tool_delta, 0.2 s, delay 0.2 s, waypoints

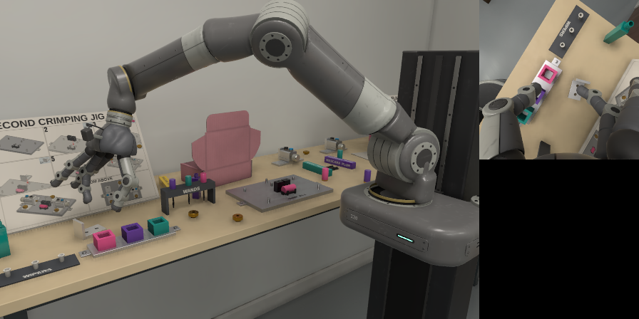R -320 323 827, -19 93 -31, -90 -4 43, 67, tips 0 -46 175, 30 125 157, 0 44 178, -30 125 157. Base. Camera 1283, 0 27 96, 100 0 0

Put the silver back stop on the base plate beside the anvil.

R509534507496487511501t500499500i500500500m500500500r500499501 B499500500
